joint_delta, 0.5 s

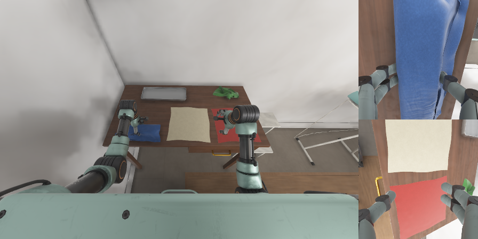R joints 5 4 121 7 -100 3, 502 -222 991, 42 5 -91, 91 0 42, 80, tips 0 -49 146, 12 48 147, -12 48 147. L joints 24 4 72 3 -96 -1, 546 286 842, 0 0 -100, -100 0 0, 65, tips 0 42 145, 12 -40 147, -12 -39 147. Torso joints 807. Base. Head 0 55. Camera 126 24 1560, 57 -1 -82, 0 -100 2

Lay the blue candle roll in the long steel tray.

R500501500501500501501t500500500i500500500m500500500 L509501530500461501485t500490499i500507499m500507499 E500500
